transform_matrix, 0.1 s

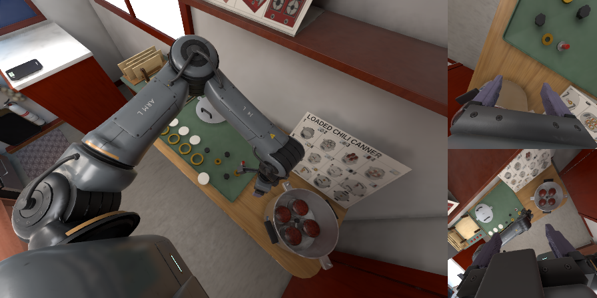R 450 -13 747, 16 11 -98, -31 -94 -16, 94. L 413 56 178, 0 -1 -100, 90 43 0, 80. Base. Head 47 63. Camera 203 46 790, 31 33 -89, 73 -68 0
right matrix: 0.936 -0.313 0.164 0.450 -0.332 -0.937 0.109 -0.013 0.119 -0.157 -0.980 0.747; gripper: 0.094
left matrix: -0.434 0.901 -0.001 0.413 0.901 0.434 -0.007 0.056 -0.006 -0.004 -1.000 0.178; gripper: 0.080
base: 0.000 0.000 0.000
head: 0.818 1.098

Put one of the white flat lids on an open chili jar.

right matrix: 0.936 -0.313 0.164 0.450 -0.332 -0.937 0.108 -0.013 0.119 -0.156 -0.981 0.746
left matrix: -0.472 0.881 -0.005 0.408 0.881 0.472 -0.001 0.119 0.002 -0.005 -1.000 0.167
